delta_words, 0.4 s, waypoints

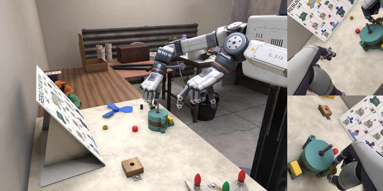R 33 379 812, -3 100 -1, -59 -2 -80, 8, tips 14 30 124, 16 61 126, 6 44 72, -10 40 64, -21 39 58. L 176 301 628, 0 100 0, 100 0 7, 96, tips 15 11 123, 24 -104 125, 6 -104 125, -10 -40 66, -21 -39 60. Base. Camera 462, -1 38 92, 100 2 0

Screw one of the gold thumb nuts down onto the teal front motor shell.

R away 1 tipnear 1 cw 45 close 8t502514496i503486495m500500496r500500496l500500496 L right 0 close 1t500500500i500500500m500500500r500500500l500500500 B500500500
